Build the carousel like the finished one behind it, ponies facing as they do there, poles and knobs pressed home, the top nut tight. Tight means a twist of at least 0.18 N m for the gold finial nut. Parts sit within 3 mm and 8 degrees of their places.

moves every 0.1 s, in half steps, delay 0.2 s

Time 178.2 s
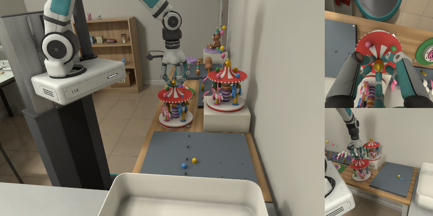C527 R506589483500600500567500574035t500475646i524492646m515521646r485521646l476492646e432457475

R498498500500396500500
R498498500500396500500
R496498499500394498500
R496498499500394498500t500501500
R498498500500394500500t500504500i497501500m498497500r502497500l504502500
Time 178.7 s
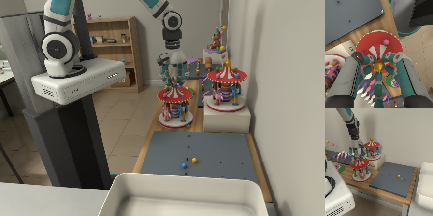C527 R506589484500600500477500597035t500475646i524492646m515521646r485521646l476492646e432457475

R498498500500394500500t500505500
R498498500500394500500t500505500m498497500l504502500
R496498497500394500500t500505500i496502500m498497500r503497500l505501500
R496498497500406500500t500505500m498497500r502497500l504501500
R498498500500446500500t500503500i496501500m498497500r502497500l505501500
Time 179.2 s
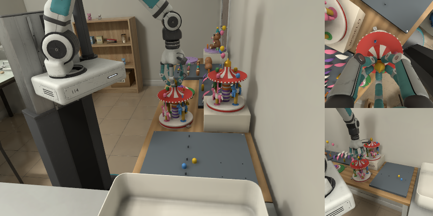C527 R506589484500600501407500535027t500480647i521493646m513518646r487518646l480494647e432457474

Rt500500499i496501500m501500500r503496500l505502500
R498498500500498498500t500499499i496501500r500501500l503501500
Rt500506498i496501498m496494497r503496498l505502497
Rt500511496i489503494m492489494r507490494l511504493
R496500499500514500500t500515493i483505489m488483489r511485489l517506488
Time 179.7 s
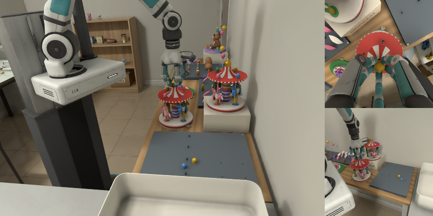C527 R506588484500600501401500512025t500481647i518494647m513518647r488517647l483494647e432457474

R496500499500552500500l517506489
R496498499500588500500
R496498499500604500500r509486491
R498498500500606500500i484506490
R498498500500606500500
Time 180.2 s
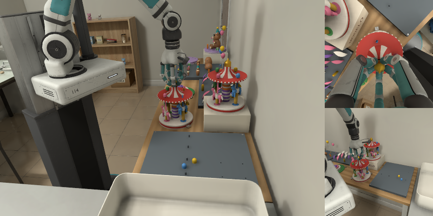C527 R506589483501600500421500562021t500483647i517494646m512516646r490516646l485494646e432457475

R498498500502606500500
R498498500502606500500
R498498502500606500500
R498498502500606500500t500514492l515506491
R498498502500606498500
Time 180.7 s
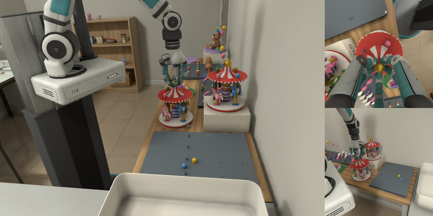C527 R506589483500600500506500600021t500483647i517494646m512516646r490515646l485494646e432457475

R500498502500606498500
R500498502500606498500
R500498502500606498500
R500498502502606498500
R502498502502606498500
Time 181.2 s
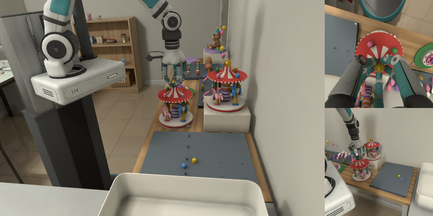C527 R506589483500600499586501551021t500483647i517494646m511516646r489515646l485494646e432457475

R502498500500606498500i484505491m491483490l515507491
R502498500500606500500
R502498500500606498500
R502498500500606498500
R502498500500606498500
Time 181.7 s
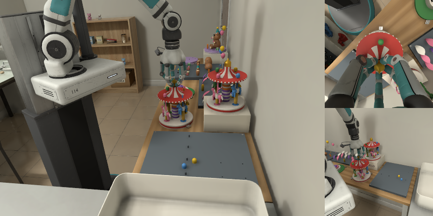C527 R506589483499600499590501457021t500483647i517494646m512516646r489515646l484494646e432457475

R502498498500606498500
R502498498500606498500
R502498498500606498500
R502498498500606498500
R500498498500606498500
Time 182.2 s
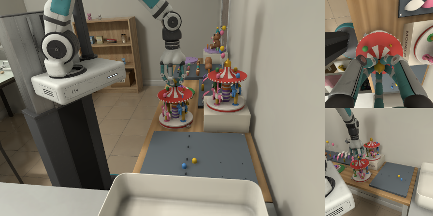C527 R506589484499600500516500401021t500483646i517494646m512516646r489515646l484494646e432457475

R500498498500606500500
R500498498500606500500i486505492m491484490r508487492l514506492
R501498496500606500500t500507497i493503497m495492496r504493497l507503497
R498498498500606498500t500499500i499500500m500499500r500499500l501500500
R498498498500590500500i501500500m501500500r500501500l499500500
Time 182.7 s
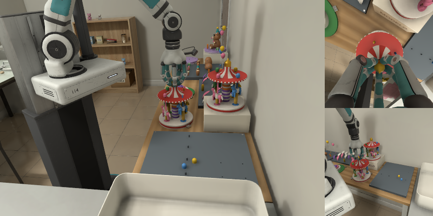C527 R506589484499600501427500432022t500483647i517494646m512516646r489516646l484494646e432457475

R498500498500552500500m501500499
Rt500500499i501500499m500501499r500501499l499500499
Rt500499499i502500499m501502499r499501499l499499499
R498498498500482500500t500494499i505498500m503505500r496504499l495498499
R498498498500444500500t500493500i505498501r495505500l493498500
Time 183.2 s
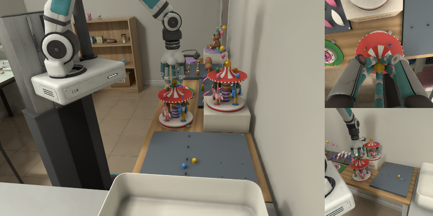C527 R506589484500600501405500468026t500480647i519494646m513518646r488518646l482494646e432457474

R498498500500410500500i504499501m502503501r496504501l495499500
R496498499500396500500t500498501m500500501r499501501
R496498499500394500500
R498498500500394500500t500501500m499499500r501498500
R498498500500394498500
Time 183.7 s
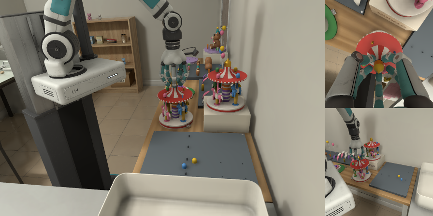C527 R506589483499600500453500412037t500474647i524492646m515521647r484522646l476492646e432457475

R498498500500394498500
R496498499500394500500
R498498500500394500500
R498498498500394500500
R498498498500394500500
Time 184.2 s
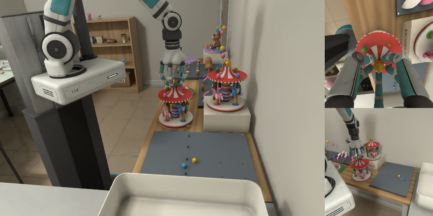C527 R506589484500600500547500412035t500475647i524492647m515521647r485520646l476492646e432457475

R498498500500394500500
R498500500500394500500
R498500500500394500500
R498498500500394500500
R498498500500394500500
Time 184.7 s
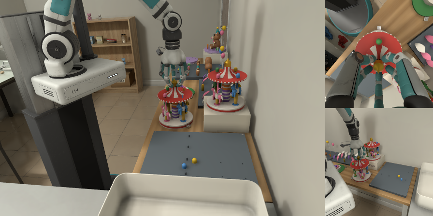C527 R506589483500600500599500490035t500475647i524492647m515521647r485520646l476492646e432457475

R498498500500394500500
R498498500498394500500
R498498500500396500500
R496498499500396500500
R496498497500394500500
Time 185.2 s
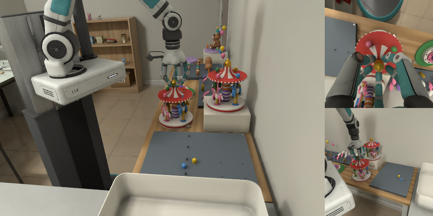C527 R506589484500600499572500570035t500475647i524492647m515521647r485520646l476492646e432457475

R498498500500394500500
R498498500500394500500
R498498500500394498500
R498498500500394498500t500502500i499500500m499498500r501499500l501500500
R496498499500394500500t500505500i495501500m497496500r503497500l504501500
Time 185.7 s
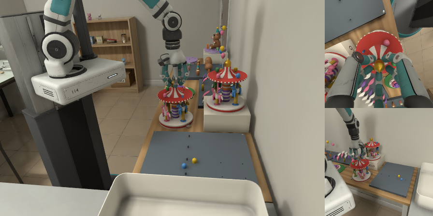C527 R506589484500600500473500596035t500475647i524492647m515521647r485520646l476492646e432457475

R498498500500394500500t500505500m497496500
R498498500500394500500t500505500i495502500m497496500r503496500
R498498498500394500500t500505500i495502500m497495500r502496500l504501500
R496498497500414500500t500505500i495502500m500499500r502496500
R498498500500454500500t500500499i499500499m500499499r503496500l504501500
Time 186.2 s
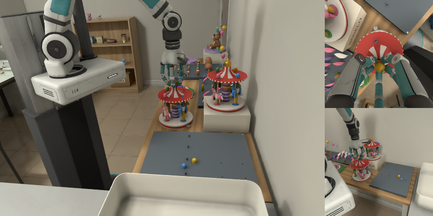C527 R506589484500600501405500532025t500481647i519494647m512518647r488517647l480493646e432457475

Rt500501499i498500499m498497498r501499499l500501500
R498500500t500506497i491502496m493492496r505494496l506503497
Rt500512495i484504492m489486492r509489492l512505493
Rt500514493i479505488m487483489r512485489l517506490
R498498500500506498500
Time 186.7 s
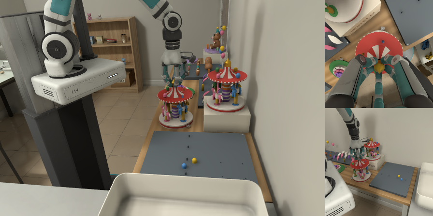C527 R506589483499600500401499512021t500483647i518495647m511516647r488515647l482494646e432457475

R498498500500540498500i481504489
R498498500500578500500
R498498500500600500500
R498498500500606500500
R498498500500606500500
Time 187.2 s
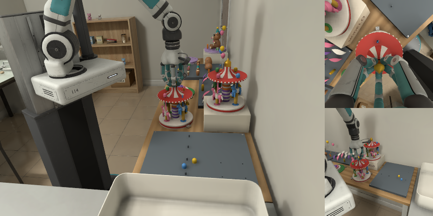C527 R506589483500600500417500556020t500483646i517495647m512515647r489515646l483494646e432457475

R498498500500606500500
R498498502500606498500
R500498502500606498500
R500498500500606500500m486485489
R500498500500606500500
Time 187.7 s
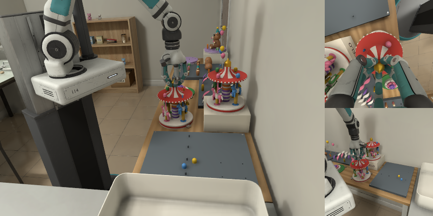C527 R506589483500600500491500600020t500483646i517495647m512515647r489515646l483494646e432457475

R500498500500606498500
R500498500500606498500
R500498500500606498500
R500498500500606498500
R500498500500606498500
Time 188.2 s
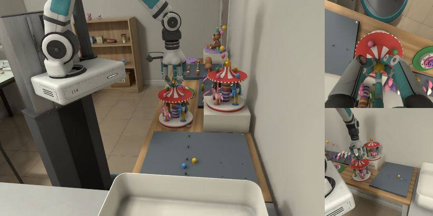C527 R506589483500600499583500556020t500483647i517495647m511515647r489514646l483494646e432457475

R500498500500606500500
R502498500500606500500
R500498500500606498500
R500498498500606498500i481504489m487486490l515508490
R500498498500606498500
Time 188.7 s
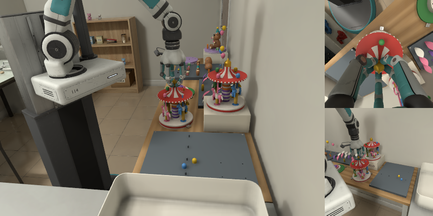C527 R506589484499600499593500463020t500483647i517495647m511515647r489514646l483493646e432457475

R500498498500606500500
R500498498500606500500
R500498498500606498500
R500498498500606498500
R500498498500606500500
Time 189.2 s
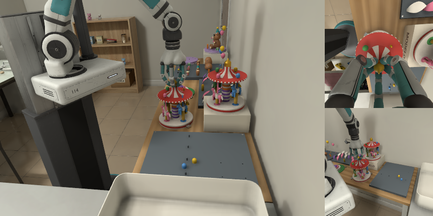C527 R506589484499600500521500402020t500483646i517495647m511515647r489514646l483494646e432457475

R498498498500606500500
R498498498500606498500
R498498498500608498500t500508496i488502494m491492494r508491494l510505494
R498498498500608500500t500501499i498500499m498498499r501498499l502501499
R498498500500598500500t500499500i501500500m500501500r500501500l499500500
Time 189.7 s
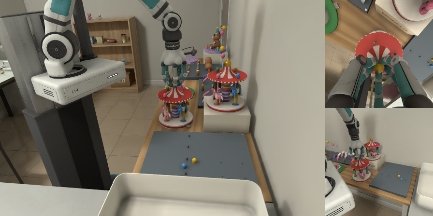C527 R506589484500600500431500428020t500483647i517495647m511515647r489514646l483494646e432457475

R498498500500562500500
R498498500500524500500t500499500i501500500m500501500r500500499l499500500
Rr499500500
R498500500500492500500t500496499i504499499m502503499r497502499l496498499
R498500500500456500500t500493500i505498500m503505499r496505500l494498500
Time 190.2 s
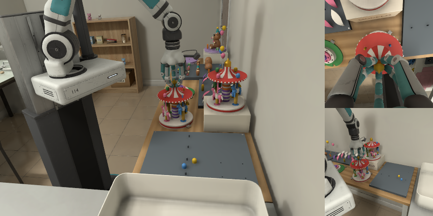C527 R506589484500600500405500468025t500481647i519495647m513517648r487517647l481493646e432457475

R498498500500418500500t500494500i505498500
R496498499500398500500m502502500r499503500l497500501
R496498499500394500500
R496498497500394500500m500499500r501500500
R498498498500394500500
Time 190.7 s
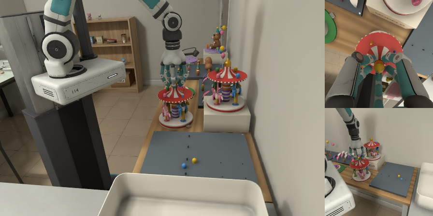C527 R506589484500600500448500414036t500474647i524493647m515521647r484521646l475492646e432457475

R498498500500394500500
R498498500500394500500
R498498500500394500500
R498498498500394500500
R498498500500394500500
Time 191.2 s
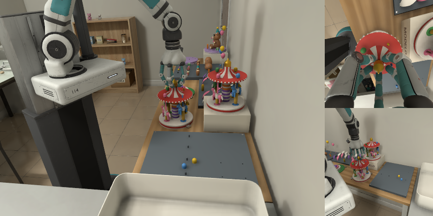C527 R506589484500600500533500406035t500474647i524493647m515521647r485521646l475492647e432457475

R498498500500394500500
R498498500500394500500
R498498498500394500500
R496498499500394500500
R496498499500394500500
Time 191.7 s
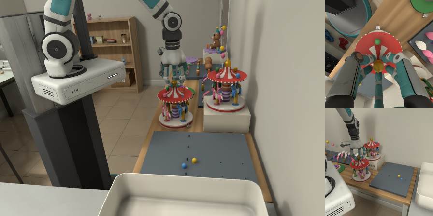C527 R506589483500600500599500484035t500474647i524493647m515521647r485521646l475492647e432457475

R498498500500394500500
R498500500500396500500
R498500500498396500500
R498498500498394500500
R498498500500394500500
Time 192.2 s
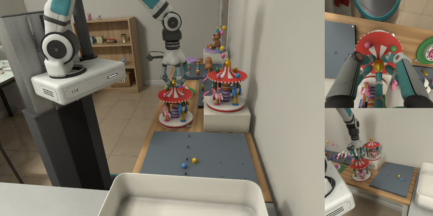C527 R506589483500600500569500572035t500474647i524493647m515521647r485521646l475492647e432457475

R498498500500394500500
R498498498500394500500
R498498500500394500500
R498498500500394500500t500501500i499500500m499500500
R496498499500394500500t500504500i495501500m497497500r502497500l504501500
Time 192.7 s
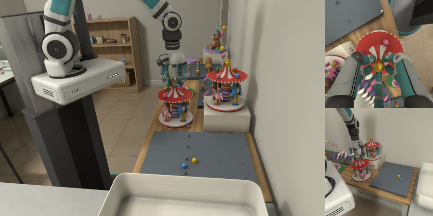C527 R506589484500600500479500598035t500474647i524493647m515520647r485521646l475492647e432457475

R496498499500394500500t500505500i494501500m497496500r503496500l505501500
R496498499500394500500t500505500m497496500
R498498500500394500500t500505500i494502500m497496500r503496500l505502500
R498498500500404500500t500505500i494502500m497496500r503496500l505502500
R498498498500442498500t500505500i499500499m500499500r503496500l505502500
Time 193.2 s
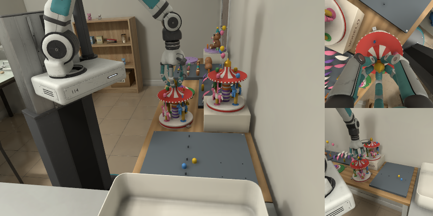C527 R506589484500600500407500537026t500480647i519494647m512517647r488517647l480493647e432457475

R498498500500480498500t500501499i495500498m499498499r501499499l502501499
R498500500t500506497i488502494m495491495r505493495l509503495
R498500500500500500500t500509494i483505491m491487492r509489492l513504492
R498498500500510500500
R498498500500548500500
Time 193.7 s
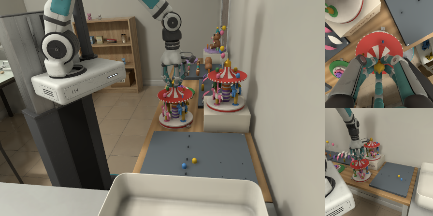C527 R506589484500600500401500512022t500482647i519495648m511516647r489515646l482494647e432457475

R498498500500584500500t500508496
R498498500500602500500t500509496i484505491m491488492r508489493l513503493
R498498500500606498500t500510495i482506490m489487491r509488492l515503492
R498498500500606498500t500511494i480506489m488486490r510486491l517504491
R498498500502606500500t500512493i479507488m488485489r511486490l518504490
